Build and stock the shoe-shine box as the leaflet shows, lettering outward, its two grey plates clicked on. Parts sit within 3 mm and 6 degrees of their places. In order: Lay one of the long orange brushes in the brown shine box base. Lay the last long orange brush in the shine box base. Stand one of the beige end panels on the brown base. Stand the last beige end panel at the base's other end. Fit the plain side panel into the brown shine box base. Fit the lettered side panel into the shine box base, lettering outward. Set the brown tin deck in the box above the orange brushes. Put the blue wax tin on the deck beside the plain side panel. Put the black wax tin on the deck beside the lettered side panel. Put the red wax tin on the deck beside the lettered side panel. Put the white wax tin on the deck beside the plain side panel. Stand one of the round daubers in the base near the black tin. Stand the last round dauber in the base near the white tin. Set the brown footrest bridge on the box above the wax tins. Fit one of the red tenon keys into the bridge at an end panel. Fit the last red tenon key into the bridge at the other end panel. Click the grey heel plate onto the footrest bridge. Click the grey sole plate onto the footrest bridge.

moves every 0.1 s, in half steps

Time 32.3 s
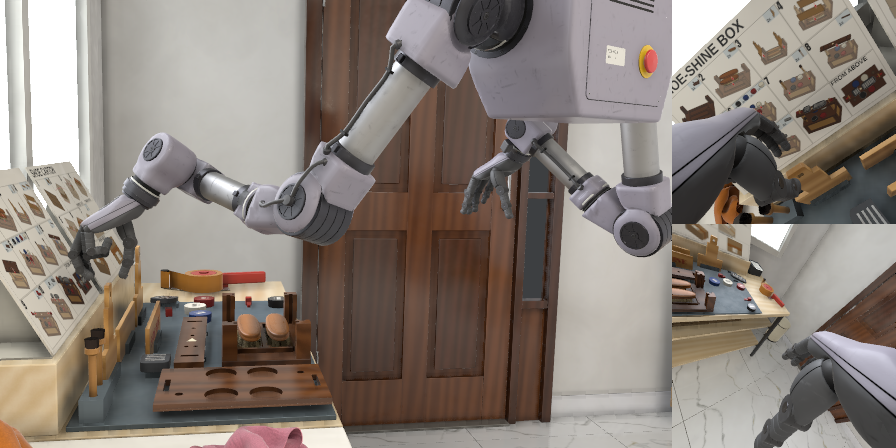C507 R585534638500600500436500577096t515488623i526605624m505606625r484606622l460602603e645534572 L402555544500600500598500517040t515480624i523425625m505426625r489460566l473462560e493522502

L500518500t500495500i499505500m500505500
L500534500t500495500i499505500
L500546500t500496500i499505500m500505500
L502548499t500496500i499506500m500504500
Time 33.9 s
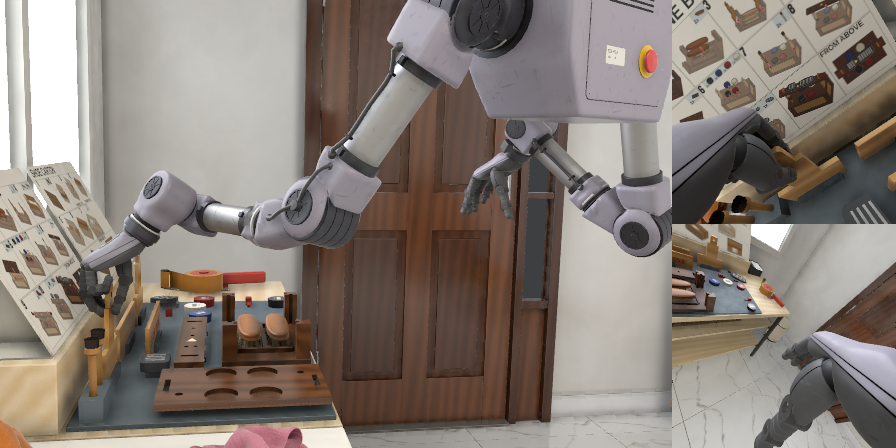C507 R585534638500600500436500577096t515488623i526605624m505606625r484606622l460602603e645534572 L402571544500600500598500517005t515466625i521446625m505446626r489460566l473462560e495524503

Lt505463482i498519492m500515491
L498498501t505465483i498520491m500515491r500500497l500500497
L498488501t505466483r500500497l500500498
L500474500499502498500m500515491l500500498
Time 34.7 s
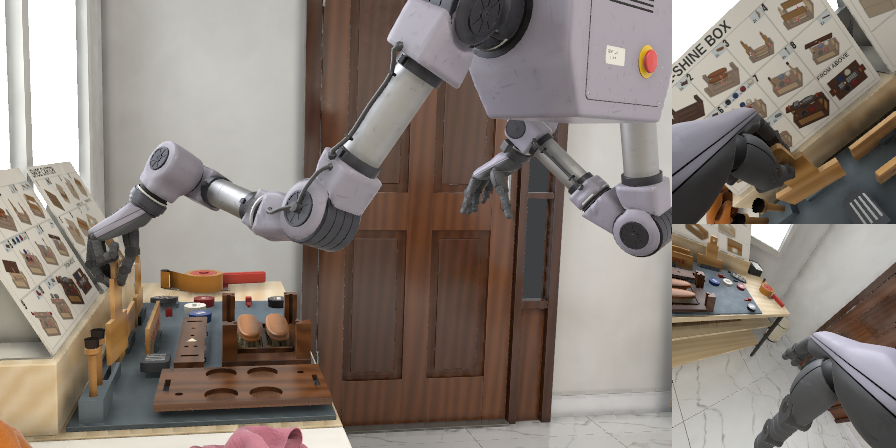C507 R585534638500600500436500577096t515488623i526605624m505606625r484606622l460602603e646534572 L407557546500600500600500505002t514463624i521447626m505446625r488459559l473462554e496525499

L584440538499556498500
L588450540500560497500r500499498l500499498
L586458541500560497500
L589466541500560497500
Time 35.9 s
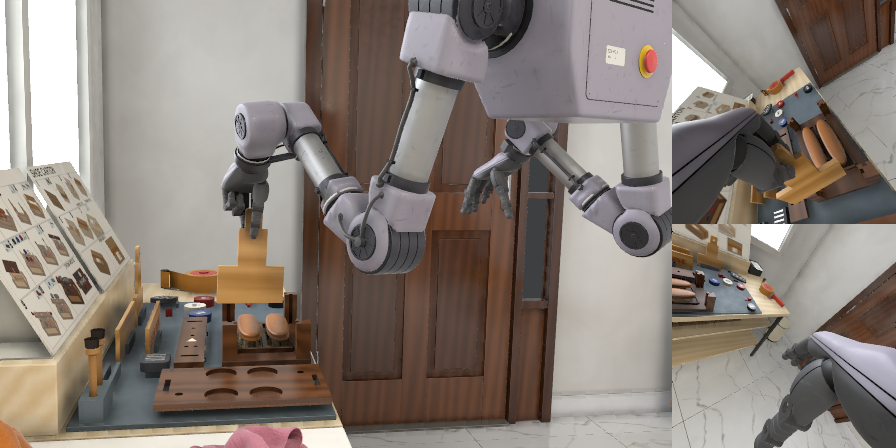C507 R586534638500600500436500577096t515488623i526605624m505606625r484606622l460602603e645534572 L464540572500600500529500404002t514463624i521447626m505446625r488458556l472460551e521534504

L538538519499524498500
L513530507500508500500
L501518502
hold
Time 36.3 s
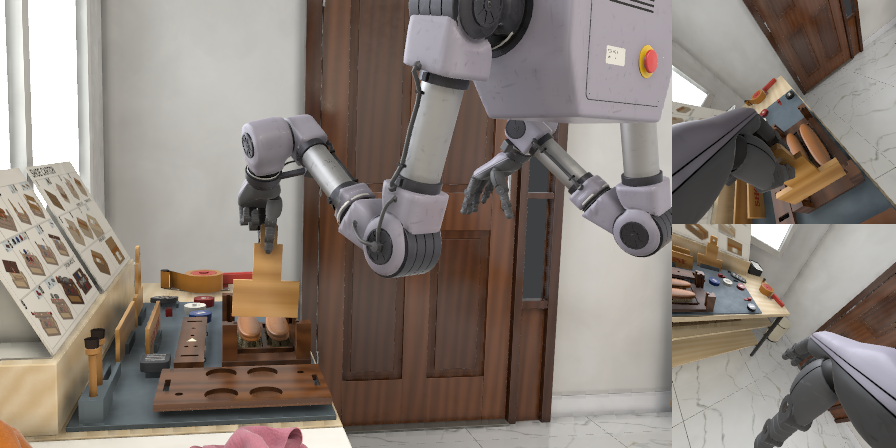C507 R585534638500600500436500577096t515488623i526605624m505606625r484606622l460602603e645534572 L469547574500600499519499402002t514463624i521447626m505446625r488458556l472460551e526535504

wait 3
Lt506466483i498521490r500499500l500499500
hold
hold
L499502498503502498500
L499504498506502495500
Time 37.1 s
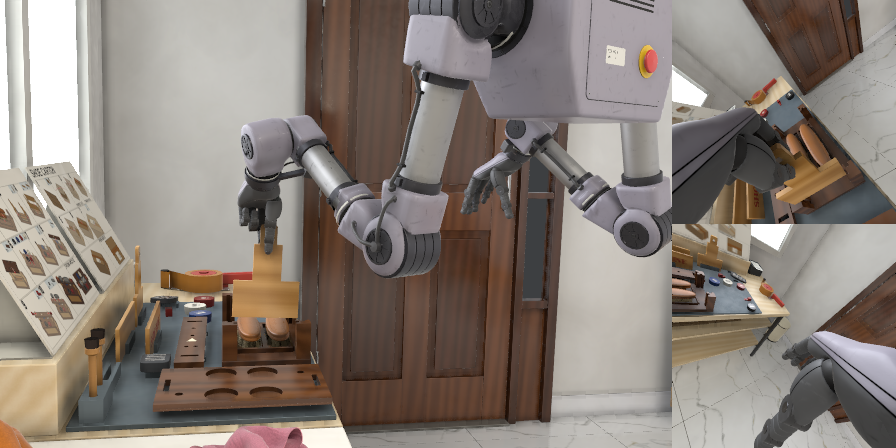C507 R586534638500600500436500577096t515488623i526605624m505606625r484606622l460602603e645534572 L469547574501600500518500402002t514463624i521447626m505446625r488457556l472459551e525535503

L498508497506500495500
L499510498505500496500
L499510498
L500508500
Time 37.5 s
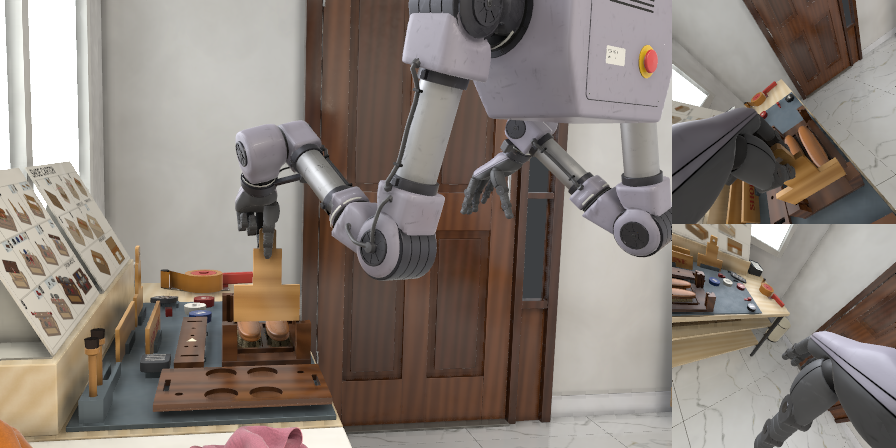C507 R585534638500600500436500577096t515488623i526605624m505606625r484606622l460602603e646534572 L469549574504600504518503402002t514463624i521447626m505446625r488457556l472459551e523535499

L500506500
L500506500
L500506500
L500506500
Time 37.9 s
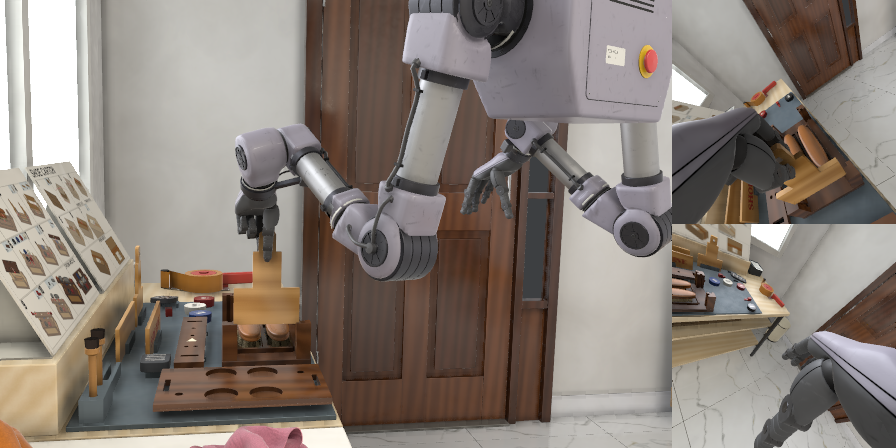C507 R585534638500600500436500577096t515488623i526605624m505606625r484606622l460602603e645534572 L469551574504600504518503402002t514463624i521447626m505446625r488457556l472459551e524535499

hold
hold
L500500500
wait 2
L500510500
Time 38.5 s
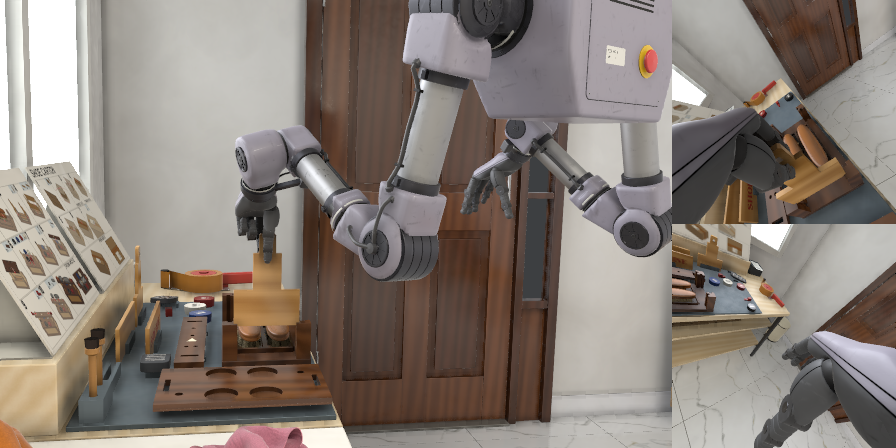C507 R585534638500600500436500577096t515488623i526605624m505606625r484606622l460602603e645534572 L469551574504600504518503402002t514463624i521447626m505446625r488457556l472459551e524535499

L500524500
L500542500
L500556500
L502554499
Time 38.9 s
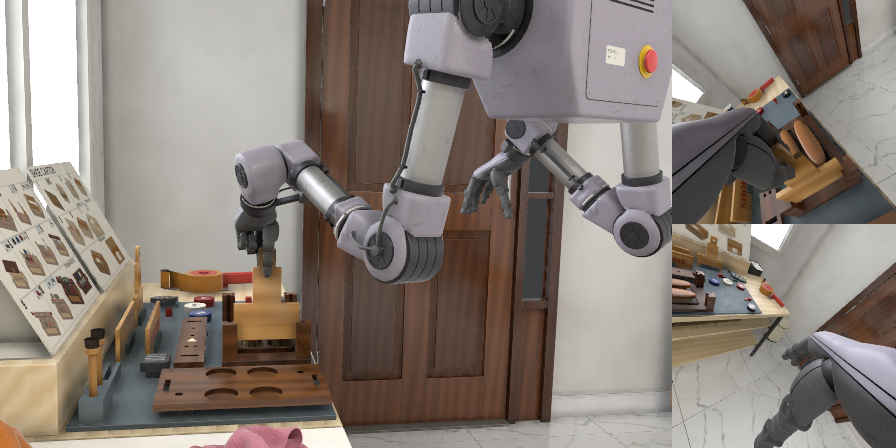C507 R585534638500600500436500577096t515488623i526605624m505606625r484606622l460602603e645534572 L469560574504600504518503402002t514463624i521447626m505446625r488457556l472459551e526536497

L502546499
L500532500t507466483m500515492
L500518500
L500508500
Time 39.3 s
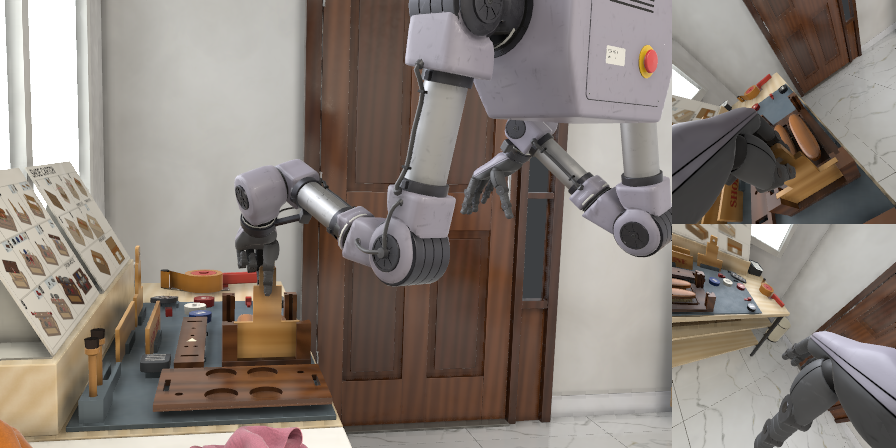C507 R585534638500600500436500577096t515488623i526605624m505606625r484606622l460602603e645534572 L469567574504600504518503402002t515463624i521447626m505446625r488457556l472459551e528536496

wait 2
L500500500t503482493i499511495m500508496
Lt500501500i500501500m500501500
Li500499500m500499500
hold
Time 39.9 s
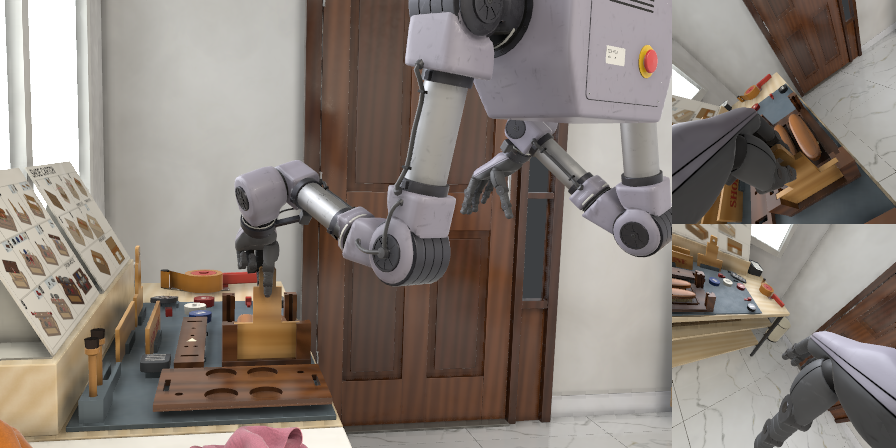C507 R585534638500600500436500577096t515488623i526605624m505606625r484606622l460602603e645534572 L469567574504600504518503402005t515465625i521446626m505446625r488457556l472459551e528536496

L500500500t500499500i500499500m500499500
Lt500500499i500499500m500499500
Lt500504499i500495499m500495499
Lt500508500i501490499m500491500r500502505l500502504
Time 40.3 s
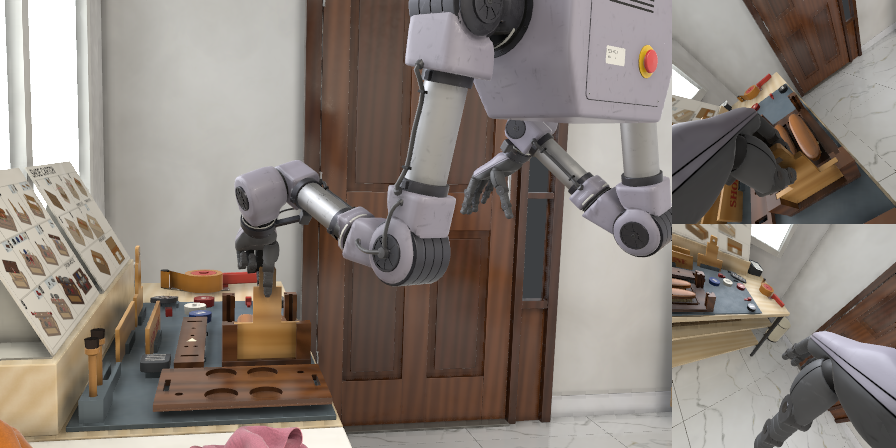C507 R585534638500600500436500577096t515488623i526605624m505606625r484606622l460602603e645534572 L469567574504600504518503402011t515468624i521442625m505442625r488457556l472460551e528536496

Lt500506500r500503506l500501504
R496502508 L500492500t500502500i500495500r500503507l500501504
R493504521500498500500 L500482500t500499500m500499500r500501505l500501504
R487510541500494500500 L500462500r500500504l500501504
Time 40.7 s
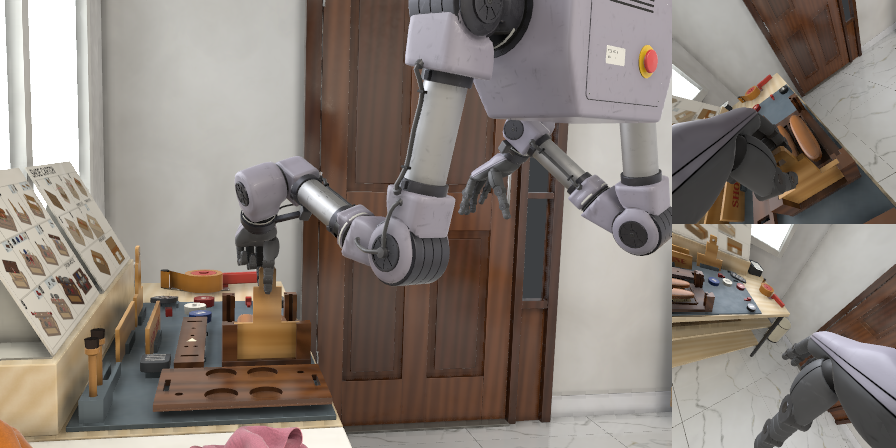C507 R585535640500600500435500576096t515488623i526605624m505606625r484606622l460602603e646534574 L469565574504600504518503402022t515472624i522435625m505435625r489460563l473461556e528536496

R480514565500492500500 L500440500l500501503
R473518585500492500500 L499426496500496500500
R468522597500490500500 L498418488500492500500
R466524601501488502500 L501426463498484501500
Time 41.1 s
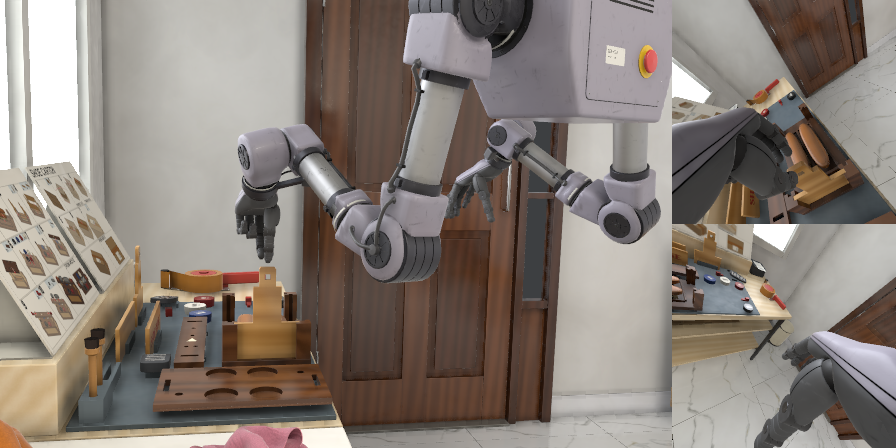C507 R578540660500600499429501571096t515488623i526605624m505606625r484606622l460602603e644530589 L469548571503600504522503403021t515471624i522435625m505435625r489460566l473462559e525536498

R467524603501488502500 L505436435497472500500
R468524602503490500500 L507450415496462501500
R465524604503490500500 L506458405496456501500
R464524605503488500500 L506468411496458501500
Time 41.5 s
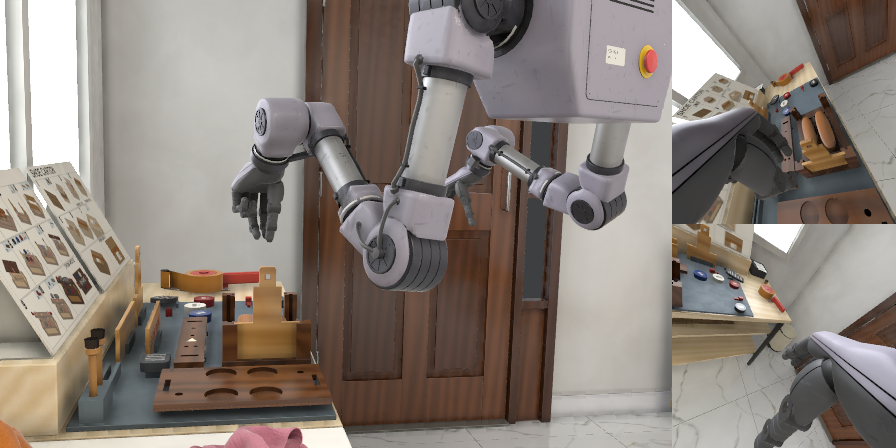C507 R571545683500600499423500564096t515488623i526605624m505606625r484606622l460602603e633526603 L470537553501600502549501413021t515471624i522435625m505435625r489460566l473462559e525536485

R464522603501488502500 L505476422496464501500
R468520597503490500500 L504484443497474500500
R472520586502490499500 L501490463497484500500
R476516563 L499496480498492501500
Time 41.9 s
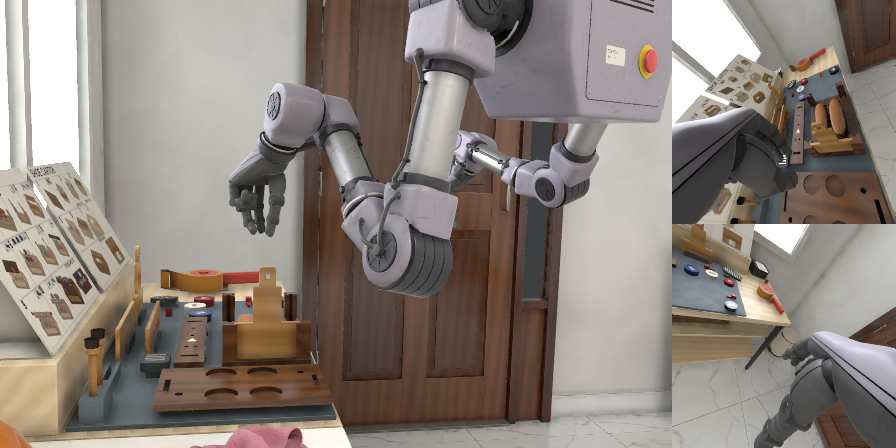C507 R565549703500600499419501558096t515488623i526605624m505606625r484606622l460602603e619516617 L470534542500600500564500423021t515471624i522435625m505435625r489460566l473462559e525534472

R485510542503496500500
R495506519
hold
R497500500
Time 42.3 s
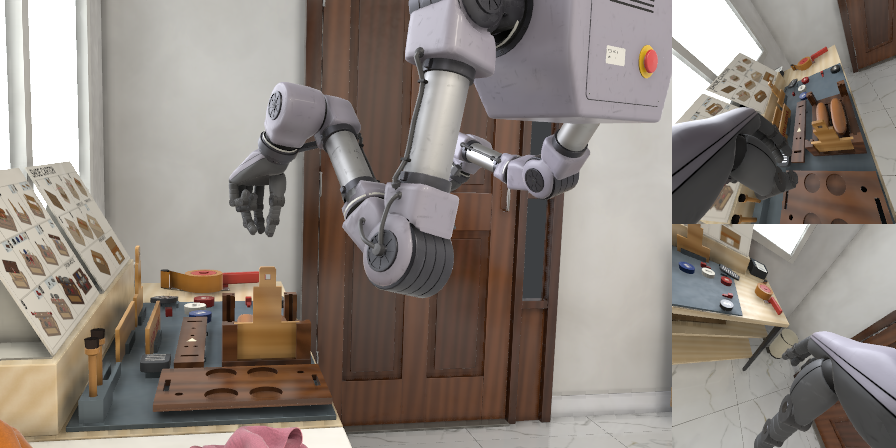C507 R564550707500600500418500557096t515488623i526605624m505606625r484606622l460602603e614512620 L470534541500600500564500423021t515471624i522435625m505435625r489460566l473462559e525534471

hold
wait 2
Rr501487501l501497502
Rr503461494l505476506
Rr505440468l511445493
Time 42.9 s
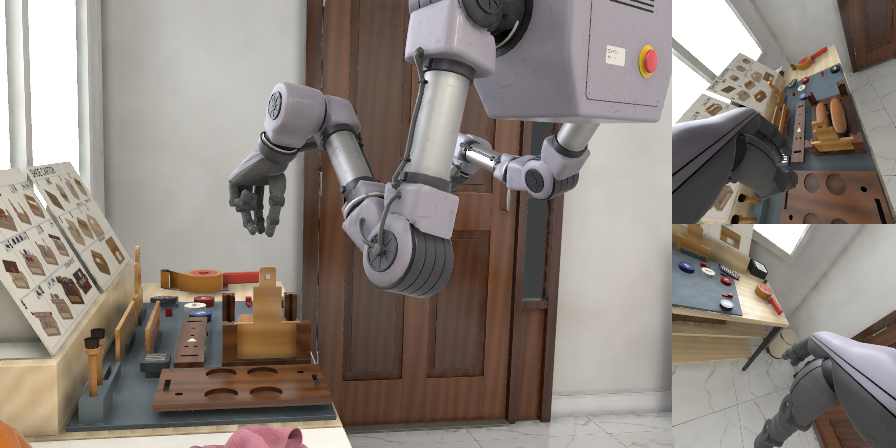C507 R564550707500600500418500557096t515488623i526605624m505606625r486588622l462594607e614512620 L470534541500600500564500423021t515471624i522435625m505435625r489460566l473462559e525534471

Rr503450451l512441464
Rr501477454l506465452
hold
Rl500500489
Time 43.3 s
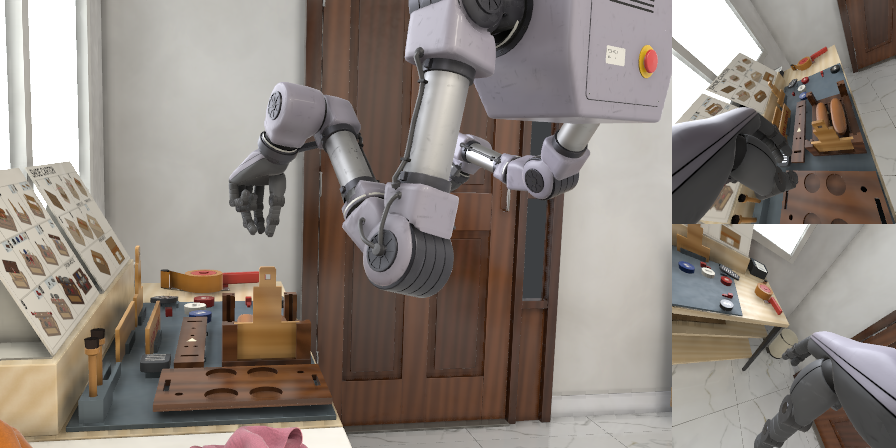C507 R564550707500600500418500557096t515488623i526605624m505606625r489540571l473536567e614512620 L470534541500600500564500423021t515471624i522435625m505435625r489460566l473462559e525534471

Rr500500497l500501496
Rr500500499 B502500504
B506501512
B512503524
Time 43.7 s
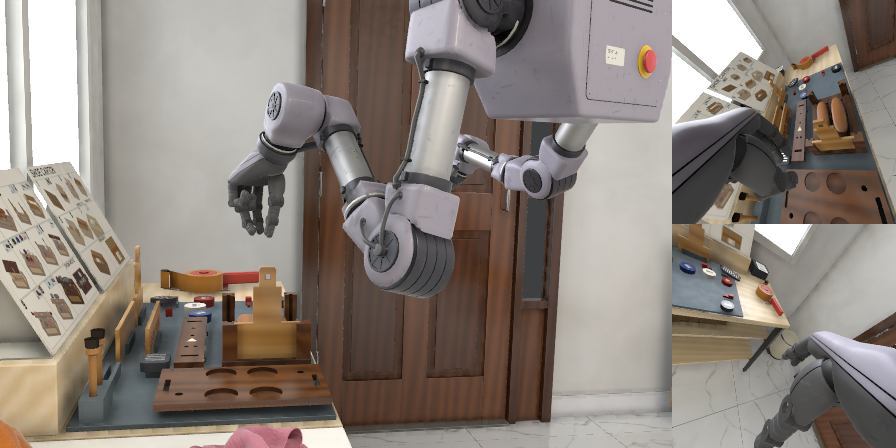C507 R560550707500600500417500556096t515488623i526605624m505606625r489540566l473538559e612512621 L470534540500600500565500424021t515471624i522435625m505435625r489460566l473462559e525534470

B518504536
B523505546
B527507554
B530508562
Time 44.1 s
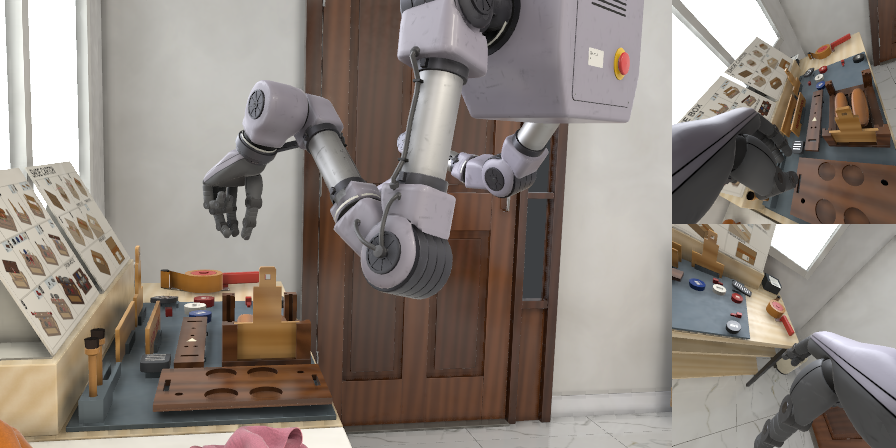C507 R533550707500600500412500547096t515488623i526605624m505606625r489540566l473538559e590512629 L461534532500600500573500432021t515471624i522435625m505435625r489460566l473462559e523534468

B533509567
B535509573
R498500501 B537510576
B537510577
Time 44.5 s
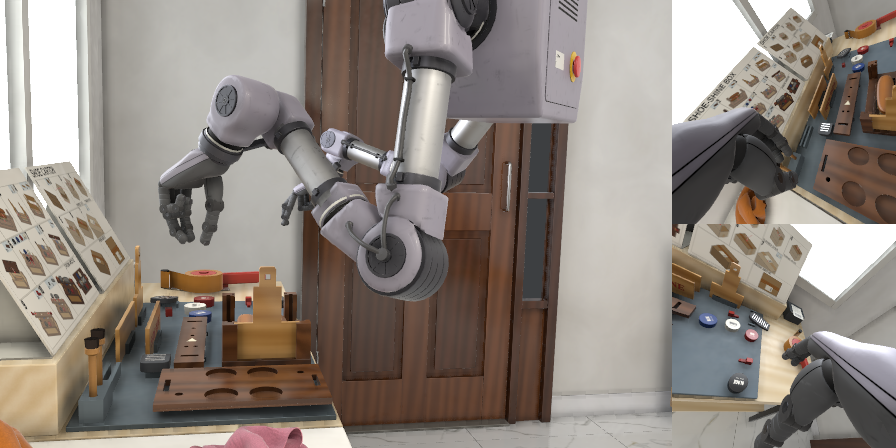C507 R474550698500600500403500524096t515488623i526605624m505606625r489540566l473538559e552512635 L446534510500600501587501451021t515471624i522435625m505435625r489460566l473462559e522534463

B537510577
B536510575
B534509570
B532508565
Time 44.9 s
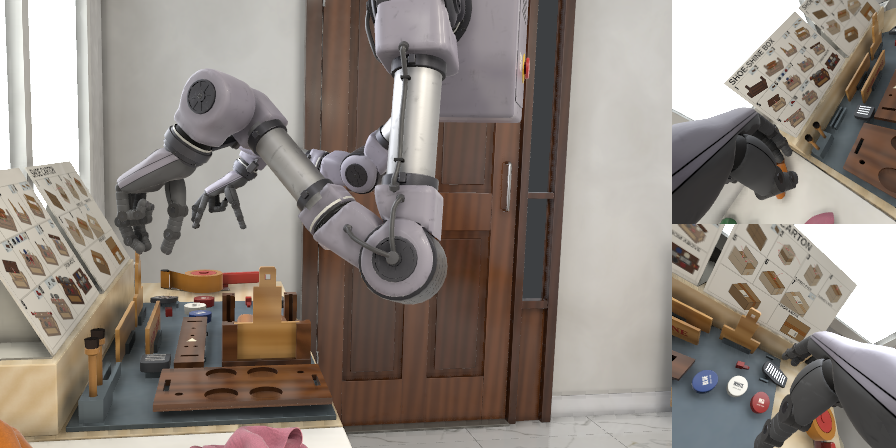C507 R427550679500600500400500504096t515488623i526605624m505606625r489540566l473538559e512512632 L438534489500600500595501470021t515471624i522435625m505435625r489460566l473462559e523534458

B528507557
B524506550
B519505540
B515504529
